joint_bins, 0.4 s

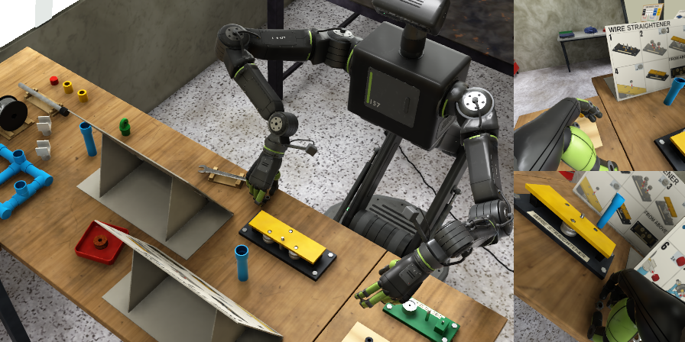R joints 106 44 -114 120 -125 63 -97, 483 -139 -4, 1 1 -100, 100 9 1, 10, tips 17 29 106, 18 65 107, 7 43 74, -10 40 66, -21 39 60. L joints 66 37 -21 71 66 -85 23, 629 283 134, 0 -53 -85, -100 -1 1, 75, tips 15 -2 125, 24 -92 126, 6 -92 126, -10 -40 66, -21 -39 59. Torso joints 317. Base. Camera 1489 669 1497, -52 -44 -73, -63 78 -2

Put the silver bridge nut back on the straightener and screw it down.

128 128 128 128 128 128 128 9 128 133 128 128 125 128 128 128 128 128 128 128 128 128 128 128 128 128 128 128 128 128 198 128 128 128 128 128 128 128 128 128 128 128 128 128 128 128 128 128 128 128
